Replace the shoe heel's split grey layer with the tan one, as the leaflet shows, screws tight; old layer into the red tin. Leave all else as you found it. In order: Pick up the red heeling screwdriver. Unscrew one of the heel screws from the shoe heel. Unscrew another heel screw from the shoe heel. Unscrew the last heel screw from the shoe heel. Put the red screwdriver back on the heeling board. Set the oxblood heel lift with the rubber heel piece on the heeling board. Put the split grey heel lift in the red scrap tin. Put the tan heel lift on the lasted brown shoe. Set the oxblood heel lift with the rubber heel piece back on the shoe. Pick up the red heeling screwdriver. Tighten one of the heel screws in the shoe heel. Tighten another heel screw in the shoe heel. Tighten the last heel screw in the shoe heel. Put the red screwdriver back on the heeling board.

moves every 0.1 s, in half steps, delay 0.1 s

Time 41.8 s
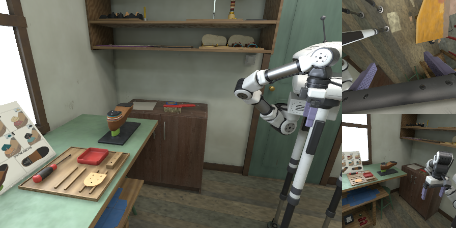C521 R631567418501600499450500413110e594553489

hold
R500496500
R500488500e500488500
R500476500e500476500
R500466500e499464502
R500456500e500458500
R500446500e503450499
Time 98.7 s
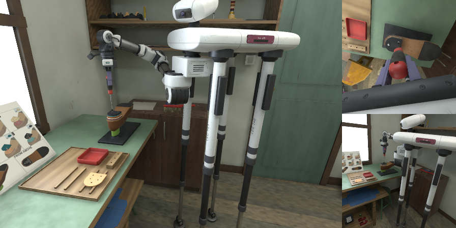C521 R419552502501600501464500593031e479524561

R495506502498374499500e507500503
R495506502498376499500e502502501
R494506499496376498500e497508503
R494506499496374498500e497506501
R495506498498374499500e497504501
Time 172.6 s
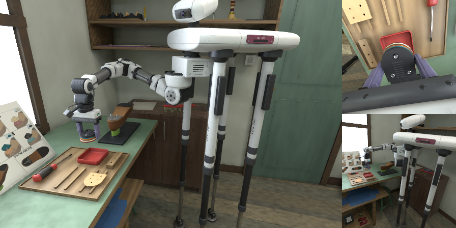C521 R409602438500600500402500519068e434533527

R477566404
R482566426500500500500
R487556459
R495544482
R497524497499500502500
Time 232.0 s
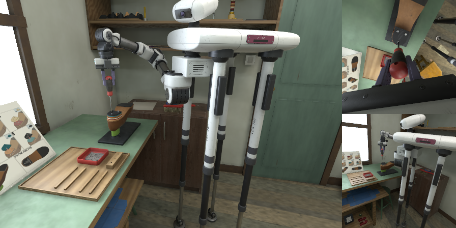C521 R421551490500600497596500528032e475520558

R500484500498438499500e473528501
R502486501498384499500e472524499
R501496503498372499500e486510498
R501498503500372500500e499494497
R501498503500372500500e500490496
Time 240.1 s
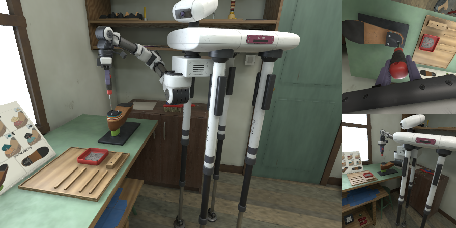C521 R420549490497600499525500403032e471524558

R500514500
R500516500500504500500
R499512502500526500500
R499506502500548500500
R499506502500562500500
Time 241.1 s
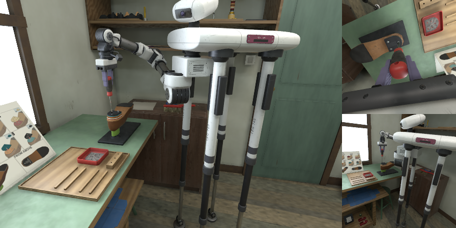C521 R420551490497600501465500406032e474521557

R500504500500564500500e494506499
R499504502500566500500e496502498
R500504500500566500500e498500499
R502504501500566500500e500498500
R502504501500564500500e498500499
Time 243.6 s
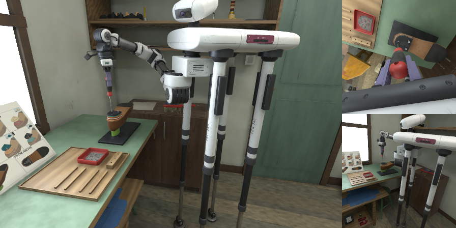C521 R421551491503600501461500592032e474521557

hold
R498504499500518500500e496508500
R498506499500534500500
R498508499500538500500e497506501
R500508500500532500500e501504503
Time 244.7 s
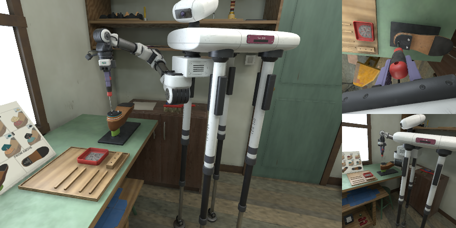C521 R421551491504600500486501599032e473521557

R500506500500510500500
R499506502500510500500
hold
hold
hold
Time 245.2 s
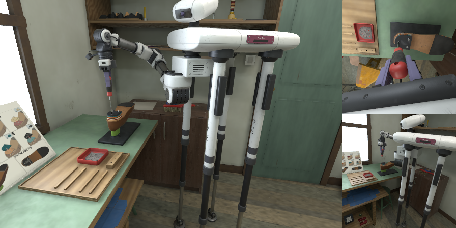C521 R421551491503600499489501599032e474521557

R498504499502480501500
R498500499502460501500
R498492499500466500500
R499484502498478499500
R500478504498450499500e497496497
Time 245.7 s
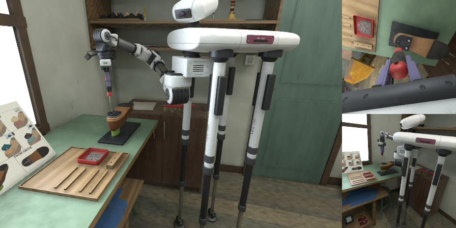C521 R420551491503600501472500596032e471523557

R499478508500406500500e500492496
R495486511500380500500e496500498
R493494515500376500500e499506502
R494500519501378498500e506504505
R495500522501380498500e515498507
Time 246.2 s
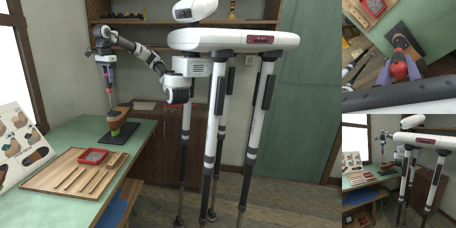C521 R420547493502600502414500550032e471523557

R493498521498382499500e511506509
R493500521498382499500e510512511
R493500521500380500500e518500508
R496500520500376500500e524492506
R497498516501374498500e523494508
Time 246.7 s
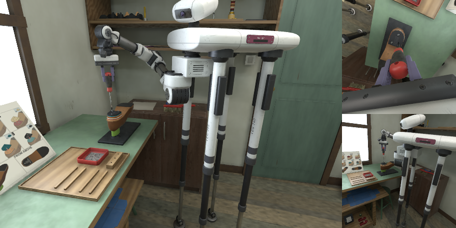C521 R418547498499600503413500451032e474524559

R497500512499376497500e517496506
R497500507500388500500e516494503
R501500503500404500500e509500504
R503500499500430500500
R501500498500454500500
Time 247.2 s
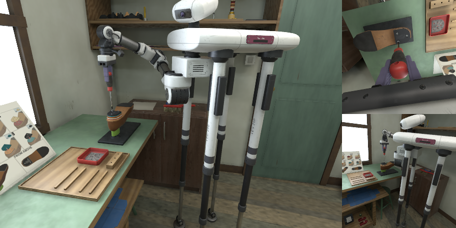C521 R418547501496600501494500400032e478523560

R498500499500476500500
hold
hold
hold
R500506500
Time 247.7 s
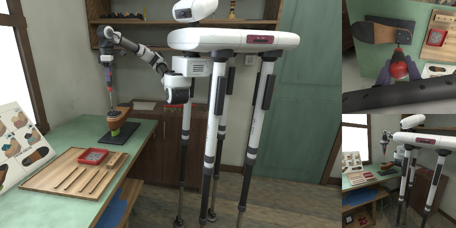C521 R418547501496600500516501401032e476526560

R500512500e505500502
R500516500e510496502
R500516500500508500500e517486501
R499512502500548500500
R499508502498594499500e516476494
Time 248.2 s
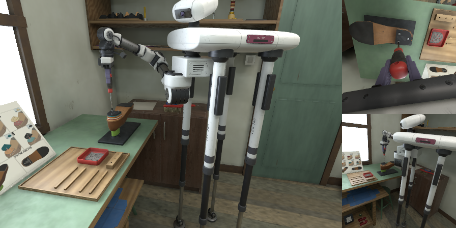C521 R417549501496600500514501401032e478524561

R498508504498622499500e503492497
R497508501500630500500e495498496
R499508502500630500500e495500498
R499508502500630500500e491508500
R501508503500630500500e493508501
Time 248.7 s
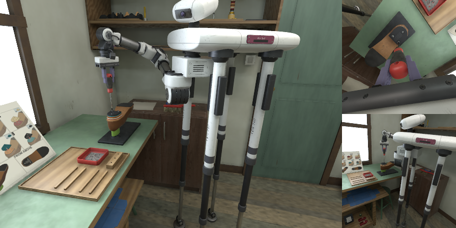C521 R417549501498600503427500432031e480520559

R501508503500630500500e496504500
R502506501500630500500e499502502
R502506501500630500500e499504502
R502506501500630500500e499504502
R503506499500630500500e501504503
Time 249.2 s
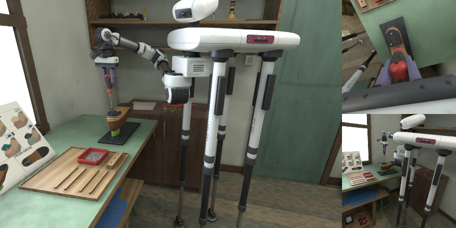C521 R418550502501600503407500536031e479521559

R503506499500630500500e503502503
R503506499502630501500e503504503
R501506498500630500500e505506504
R501506498500630500500e505504502
R501506498500630500500e507502503
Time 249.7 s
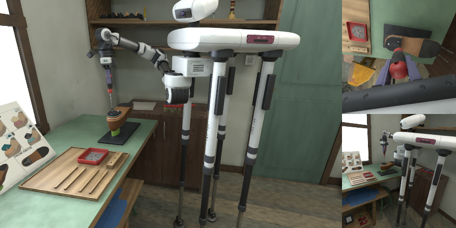C521 R418550502503600500492500600031e479521559

R502506496502630501500e507502503
R500506496502630501500e503504503
R499506497500630500500e505502502
R498506499500630500500e505504504
R498506499500622500500e500508504
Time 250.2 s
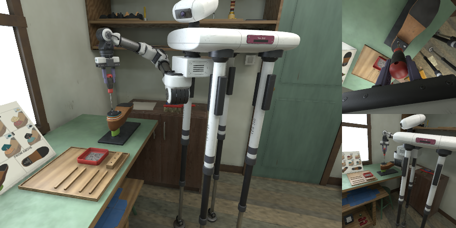C521 R418550501501600497586500551031e481521560

R499506497500580500500e497510503
R498506499501534498500
hold
hold
R500506500500500500500
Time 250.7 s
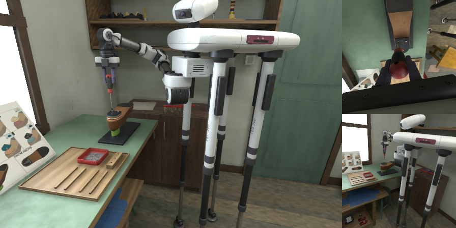C521 R418550501500600497600500495031e481522560

R500502500
R500492500
R500488500500474500500
R502488501500426500500e482514501
R502494501500388500500e478520501
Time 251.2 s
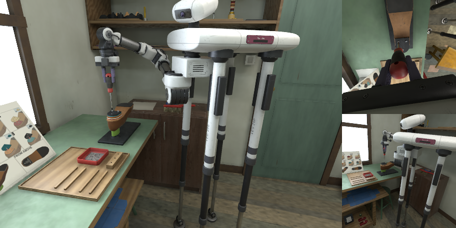C521 R418549501500600497600500500031e480522560

R501496503501374498500e486508498
R501500503499372497500e495498498
R501500503498372499500e500490496
R499500502498372499500e503488497
R499500502500372500500e497496497
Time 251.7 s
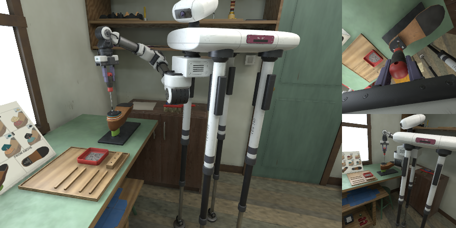C521 R418548501503600498550500587032e477523560

R497498501500370500500e495498498
R497500501500370500500e498498499
R497500501498372499500e503494499
R499500502498372499500e503496499
R497498501498372499500e503496499
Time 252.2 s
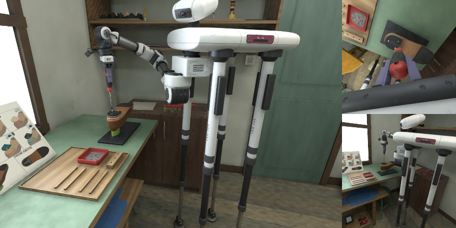C521 R418548502503600502444500583032e477522559

R498500499500370500500e504496500
R498500499500372500500e500502500
R498500499500372500500e502502501
R498500499499372497500e504496500
R499500497499370497500e504500502
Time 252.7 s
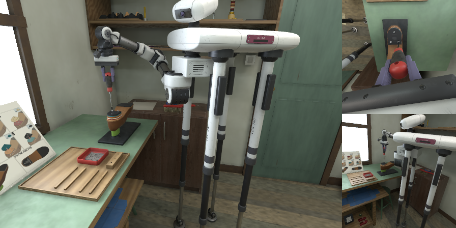C521 R417548502499600503401500486032e477522559

R499498497498370499500e501504503
R499500497500370500500e499506502
R501500498500372500500e504502502
R502500496500372500500e501506503
R502498496498398499500e505500502
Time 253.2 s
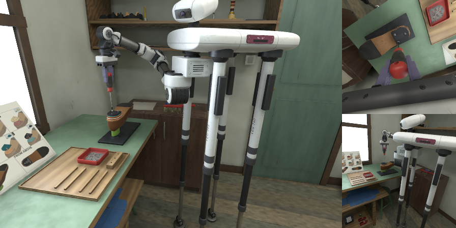C521 R417548501497600501470500405032e478523560

R501500498500446500500
R500500500501484498500
hold
R500500500500500500500
hold
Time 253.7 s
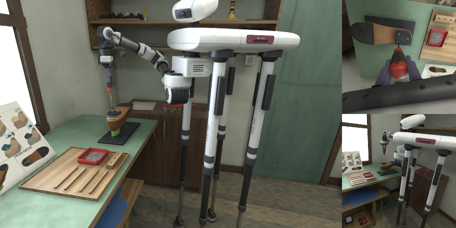C521 R417548501497600500516500401031e478523560

hold
R499500502
R499504502
R499510502
R499516502500508500500
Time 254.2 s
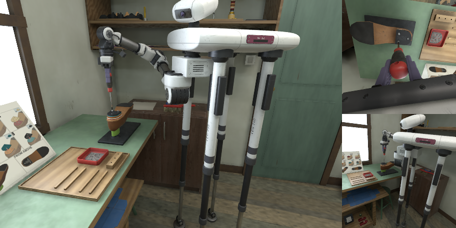C521 R417549501497600500516500401031e479523560

R499512502500548500500
R501506503500596500500e515478496
R499506502502624501500e506486496
R499504502502628501500e495500498
R499504502500628500500e490504498
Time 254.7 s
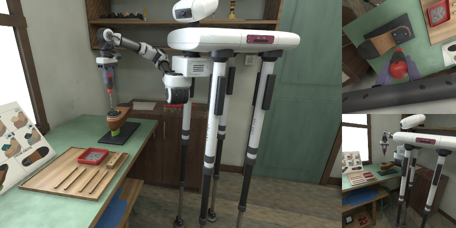C521 R417550501497600502453500412031e481521560

R501504503500630500500e494502499
R501504503500630500500e494502499
R502504501502630501500e494504499
R502504501502630501500e496502498
R502504501502630501500e497504501
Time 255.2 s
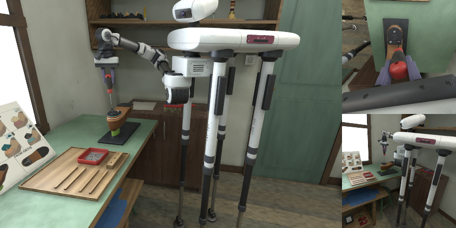C521 R417550502500600504400500504031e479521559

R502504501500630500500e499504502
R502504501502630501500e499504502
R503504499502630501500e502500501
R503504499502630501500e504500502
R503504499502630501500e507500503
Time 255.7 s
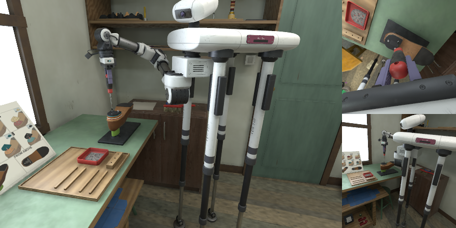C521 R418550502503600501460500592031e479521559

R501504498502630501500e507502503
R501504498502630501500e507502503
R501504498502630501500e507502503
R501504498502628501500e507500503
R498504499502628501500e505500502
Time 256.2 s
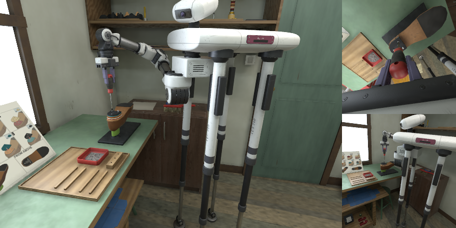C521 R418550501502600497565501576031e480521560

R498502499501630498500e505498502
R498498499501614498500e499504502
R500492500500530500500e480526504
R502484501500438500500e476520500
R501486503501384498500e485502495
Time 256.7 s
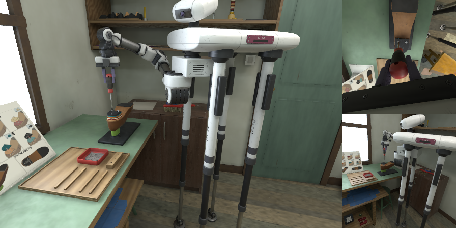C521 R418549501500600496598500517031e480523561

R501494503501372498500e496488494
R499500502500372500500e493500497
R499500502500372500500e495500498
R499500502498372499500e497496497
R499498502498372499500e502488496
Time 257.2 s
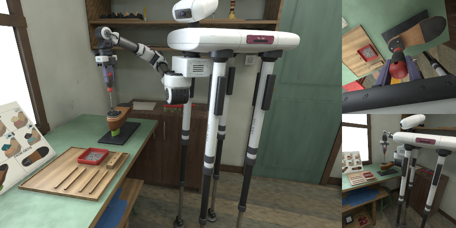C521 R418548502503600499529500596031e477524560

R499498502498372499500e502486495
R497500501500372500500e499496497
R497500501500372500500e496502498
R497500501498370499500e498500499
R497500501498370499500e501496498
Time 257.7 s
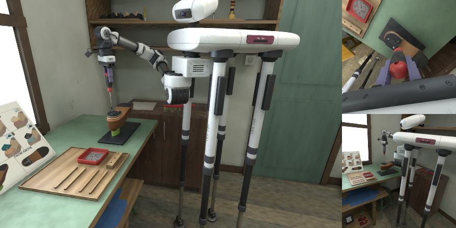C521 R418548502502600503427500569031e477522559

R498500499498372499500e504496500
R499500497500372500500e499504502
R499500497500372500500e501504503
R499500497500370500500e505500502
R499498497499372497500e506498501
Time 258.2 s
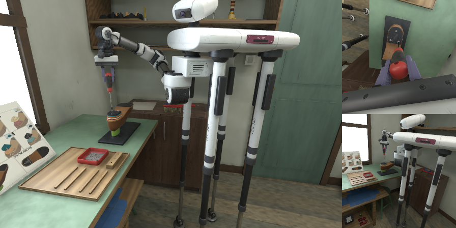C521 R417548502498600503407500464031e477523559

R499498497499372497500e505500502
R499500497498372499500e500508504
R501500498500370500500e502508505
R503500499500378500500e500510504
R501500498500420500500
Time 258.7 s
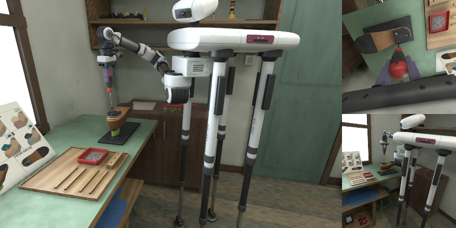C521 R417548501496600501491500400031e478523560

Re500502500
R500500500500494500500
hold
hold
R500502500
R503506499
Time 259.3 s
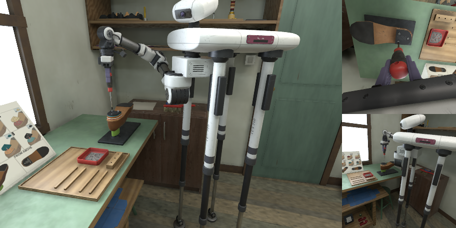C521 R417548501496600499516500401031e478524561

R503512499
R502516501500508500500
R499512502501550498500
R497506501501596498500e518470495
R498506504501622498500e507482494
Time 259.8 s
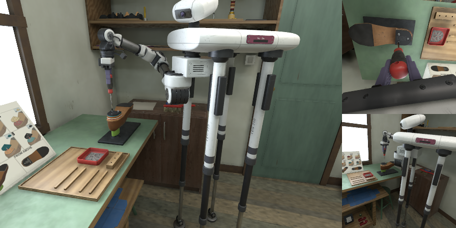C521 R418550501496600500504500400031e480524561

R498506504500628500500e496498498
R498504504500630500500e495500498
R501504503500630500500e493500497
R501504503500630500500e492504499
R502504501500630500500e494502499
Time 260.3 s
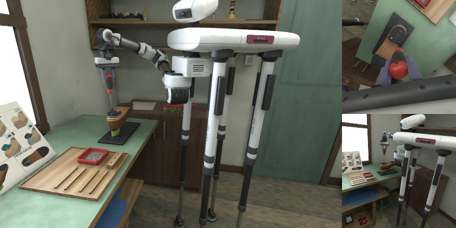C521 R417550502498600502413500450031e480521560

R502504501500630500500e494504499
R502504501502630501500e498500499
R502504501500630500500e498502499
R502504501500630500500e502502501
R503504499500630500500e501504503
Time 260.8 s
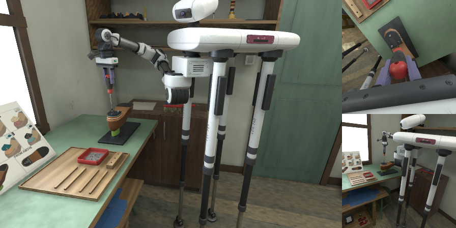C521 R418550502501600503417500556031e479521559

R503504499500630500500e504500502
R503504499500630500500e503504503
R503504499500630500500e505502502
R501504498500630500500e504502502
R499504497501630498500e504500502
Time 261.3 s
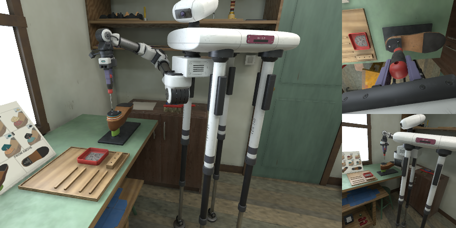C521 R418550502502600499514500599031e480521560

R499504497501630498500e504502502
R499504497502630501500e505500502
R499502497502630501500e505500502
R498498499500614500500e502500501
R500492500500530500500e494506499
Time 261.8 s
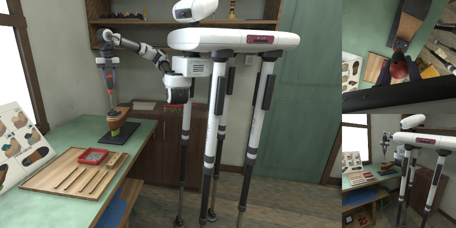C521 R418551501501600497595500530031e481521560

R502486501500438500500e475524502
R502486501501384498500e474520499
R499494502501372498500e486502496
R499500502500372500500e500490496
R501500503498372499500e503488497
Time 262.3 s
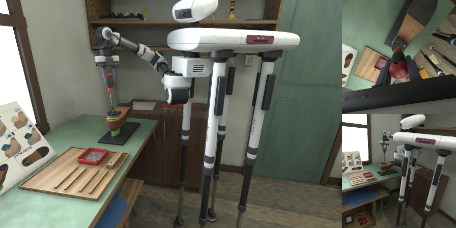C521 R418549501502600498575500566031e478524560

R501500503498372499500e496500498
R498498504500372500500e495500498
R497500501500372500500e497496497
R497500501500372500500e504488495
R497500501498370499500e501496498
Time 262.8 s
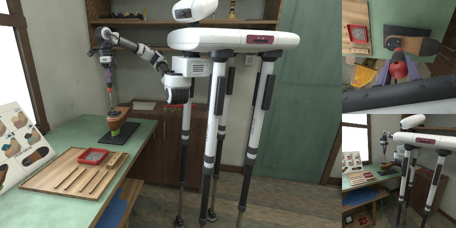C521 R418548502503600501474500597031e477523560

R497498501498370499500e500500500
R498500499498372499500e497504501
R498500499500372500500e502500501
R498500499500372500500e504496500
R498498499501372498500e502500501
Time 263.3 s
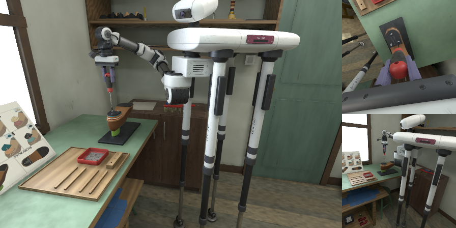C521 R418549502500600503402500519031e477523560

R499500497501372498500e501504503
R499500497498370499500e503504503
R499500497498370499500e505502502
R501498498498372499500e505500502
R501500498500372500500e499506502
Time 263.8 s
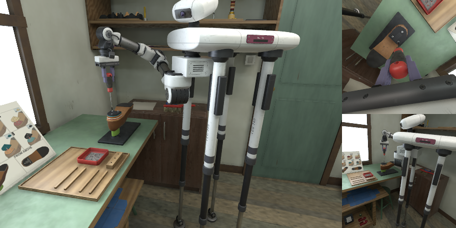C521 R417549501497600502440500420031e478523560

R501500498500380500500e491518505
R501500498501420498500
R501500498501466498500
hold
hold
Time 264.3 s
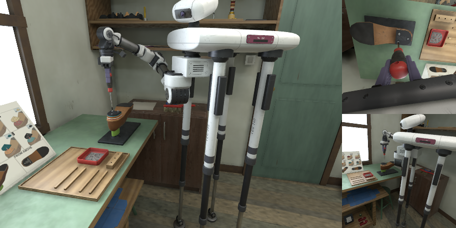C521 R417549501497600500516500401031e477526561

hold
R497502501
R497504501
R498510499e510494502
R500516500499508502500e519486502
